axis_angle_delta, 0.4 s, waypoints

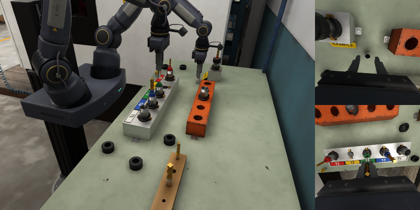R 403 -1 1046, -1 0 -100, 1 -100 0, 11. L 527 302 914, 0 0 -100, 1 -100 0, 44. Base. Camera 648 -771 1369, -26 81 -53, 95 32 1

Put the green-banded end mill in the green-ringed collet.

right position: -0.1 0.4 -1.1; rotation: 0.97 -0.19 -0.17 0.3; gripper: 0.0
left position: 0.0 -0.1 -0.1; rotation: 1.00 -0.07 0.00 0.1
base: 0.0 0.0 0.0
